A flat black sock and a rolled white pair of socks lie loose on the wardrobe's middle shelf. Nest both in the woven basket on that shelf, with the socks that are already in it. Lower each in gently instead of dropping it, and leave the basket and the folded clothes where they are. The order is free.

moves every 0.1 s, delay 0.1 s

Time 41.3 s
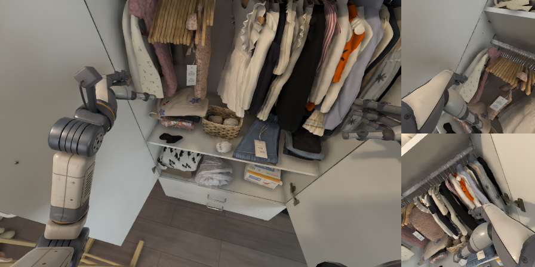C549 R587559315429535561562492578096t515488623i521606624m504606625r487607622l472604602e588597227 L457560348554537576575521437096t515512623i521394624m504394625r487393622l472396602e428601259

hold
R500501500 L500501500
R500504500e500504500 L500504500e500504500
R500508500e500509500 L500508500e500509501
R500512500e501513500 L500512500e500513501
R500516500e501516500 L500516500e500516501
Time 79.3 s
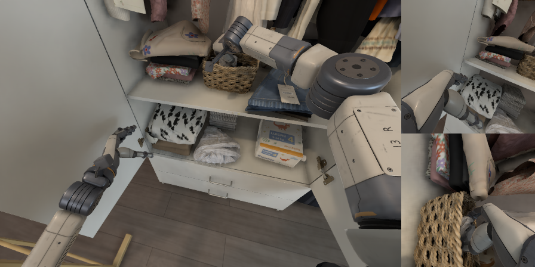C549 R527569405540580545444482581054t514512624i524581626m507582625r490541560l478541554e558534307 L451602332556553564560526425096t515512623i521394624m504394625r487393622l472396602e418601220

Rt501494500r500499504l500499504
Rr500499503
R499494498l500500502
R498487494r500500502
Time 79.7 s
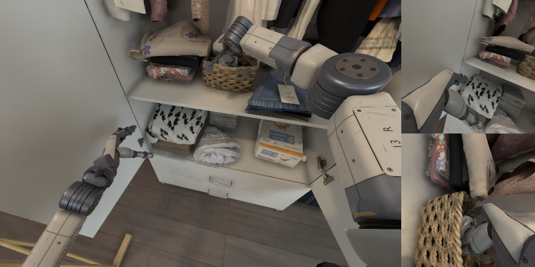C549 R526568404540580545444482581070t515504624i524589626m507589625r490540565l478539559e558534307 L451602332556553564560526425096t515512623i521394624m504394625r487393622l472396602e418601220

R497477488501501500500
R497470484501503501500l500500501
R496468479502504502500
R494471474502504502500
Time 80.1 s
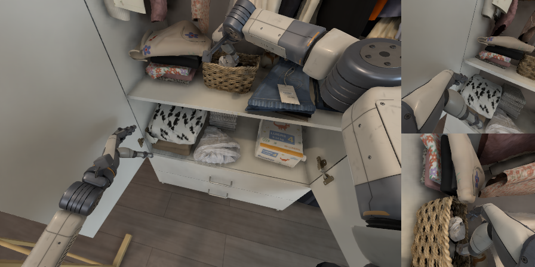C549 R525556398540579546447479582070t515504624i524589626m507589625r490540566l478539560e562527304 L451602332556553564560526425096t515512623i521394624m504394625r487393622l472396602e418601220

R492479467501505504500
R490487461499505506500
R490492456499505506500
R490494453500505506500
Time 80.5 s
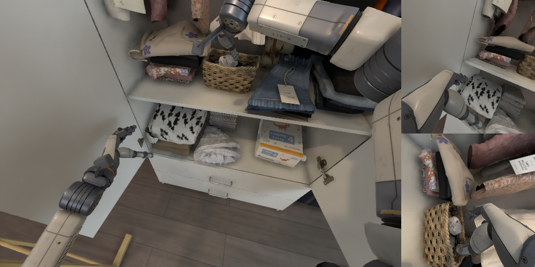C549 R522549384538581544453476585070t515504624i524589626m507589625r490540566l478539560e568522301 L451602332556553564560526425096t515512623i521394624m504394625r487393622l472396602e418601220

R491495452500505505500
R493495454500505505500
R494495460500505504500
R496496468500504503500
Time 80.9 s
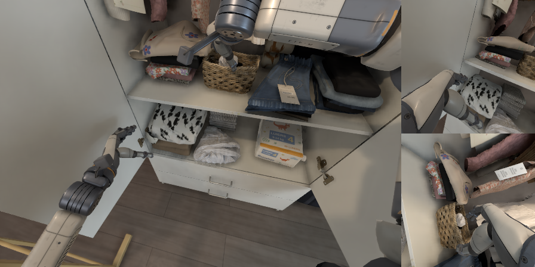C549 R518547363535583543462471587070t515504624i524589626m507589625r490540566l478539560e574518297 L451602332556553563560526425096t515512623i521394624m504394625r487393622l472396602e418601220

R496497476499503502500
R497498483499502502500
R498499490
R500500497
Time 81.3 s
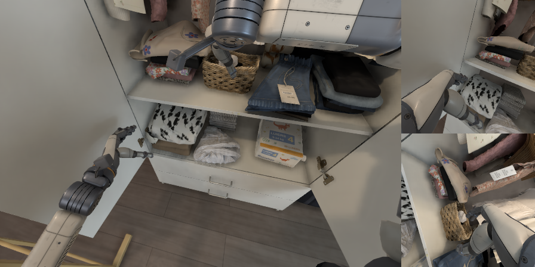C549 R517545353534584542466469589070t515504624i524589626m507589625r490540566l478539560e575515295 L451602332556553564560526425096t515512623i521394624m504394625r487393622l472396602e418601220

hold
hold
hold
hold
